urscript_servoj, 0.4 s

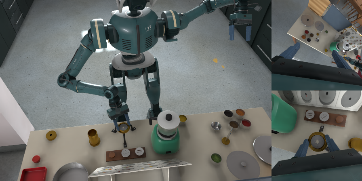R joints 36 44 -55 116 -143 75 39, 467 -155 103, 46 18 -87, 33 -94 -2, 58. L joints 81 118 -46 110 -64 82 15, 303 511 468, 63 -11 -77, 17 -95 27, 110. Torso joints 419. Base. Camera 1149 -191 1107, -68 11 -73, 19 98 -2
servoj([0.6323, 0.7762, -0.9578, 2.0281, -2.4898, 1.3026, 0.6854]) # right
rq_move(122) # right
servoj([1.4078, 2.0679, -0.8109, 1.9229, -1.1246, 1.4331, 0.2693]) # left
rq_move(0) # left
set_torso([0.419])
set_base([0.000, 0.000, 0.0000])

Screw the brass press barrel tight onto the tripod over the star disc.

servoj([0.6951, 0.8290, -0.9431, 2.0602, -2.3861, 1.3433, 0.5677]) # right
rq_move(63) # right
